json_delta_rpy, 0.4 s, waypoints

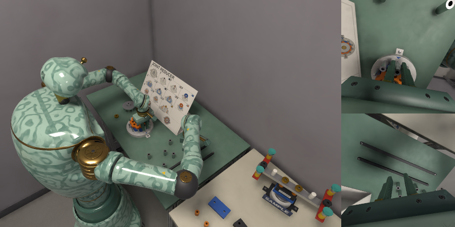R 468 -281 115, 0 0 -100, -81 -59 0, 30. L 399 26 64, 0 1 -100, -100 0 0, 17. Base. Camera 34 -723 1002, 42 57 -71, 80 -59 0

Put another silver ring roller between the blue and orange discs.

{"right": {"position": {"x": 0.0, "y": 0.1, "z": -0.1}}, "left": {"position": {"x": 0.0, "y": -0.4, "z": -17.8}, "grip": 0.00}, "base": {"forward": -0.1, "left": 0.1, "turn_left": 0.0}}
